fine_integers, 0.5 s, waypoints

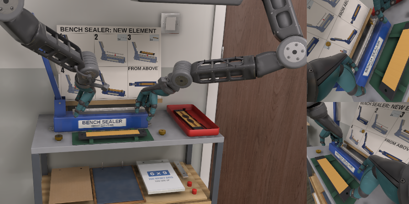R 162 70 85, 1 29 -96, 90 42 13, 37, tips 15 11 124, 15 82 126, 6 44 75, -10 40 66. L 193 295 95, 12 36 -92, -93 37 2, 37, tips 15 -11 125, 15 -82 126, 6 -44 74, -10 -40 66. Base. Camera -1015 331 504, 93 -23 -29, -23 -97 4
16159,7025,8529,-15751,-25140,-3823,3686,1502,1098,12421,1537,8175,12564,641,4391,7463,-988,3986,6611,19282,29540,9461,-15718,23273,3410,3702,1483,-1115,12458,1532,-8231,12555,631,-4404,7440,-973,-4003,6563,0,0,0

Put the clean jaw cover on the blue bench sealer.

14455,7367,6250,-19267,-21543,-3930,3669,1508,1106,12423,1540,8182,12562,639,4392,7455,-986,3986,6621,15998,28862,6820,-19422,20874,3778,3702,1491,-1102,12457,1535,-8236,12553,629,-4403,7430,-971,-4003,6573,2,4,-1
